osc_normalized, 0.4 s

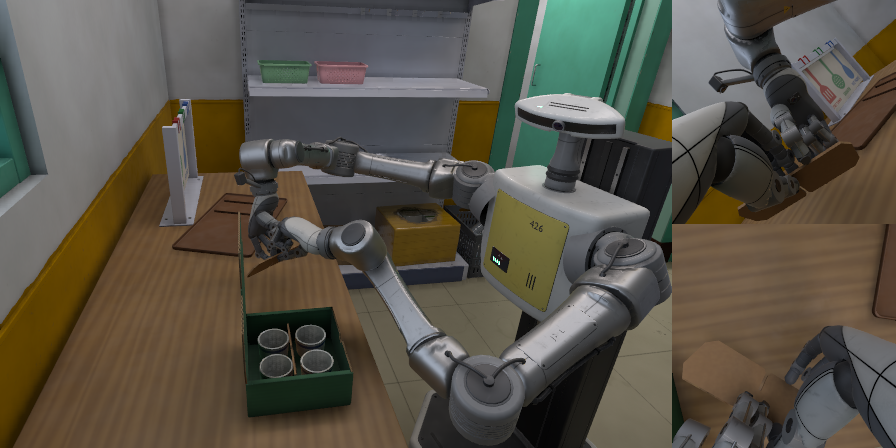R 631 -209 99, -38 71 -59, 38 -46 -80, 30, tips 14 19 125, 17 82 125, 7 48 68, -11 47 60. L 641 -178 121, 41 -47 -79, -41 67 -61, 0, tips 17 -43 134, 26 -58 135, 7 -58 135, -11 -45 61. Base. Camera 863 694 619, -34 -84 -43, -93 36 4

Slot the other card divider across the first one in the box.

[0.058, -0.106, 0.102, -0.043, -0.082, 0.071, 0.27, -0.009, -0.039, 0.023, -0.001, 0.040, 0.032, 0.000, -0.009, 0.032, 0.000, -0.005, 0.024, -0.051, 0.190, 0.099, 0.267, 0.081, -0.134, 1.00, 0.000, 0.000, 0.000, 0.000, 0.000, 0.000, 0.000, 0.000, 0.000, 0.000, -0.008, -0.001, 0.000, 0.000, 0.000]
